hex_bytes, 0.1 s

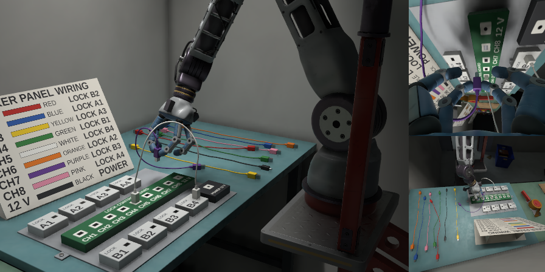R -108 429 1168, -35 87 -34, 79 8 -61, 47, tips 18 -31 131, 18 32 130, -18 14 145, -18 -13 145. Base. Camera 533, 0 31 95, 100 -1 0

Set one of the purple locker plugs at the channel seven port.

8248298C67A17F9801A07800800800800800800800800800800800800800800800
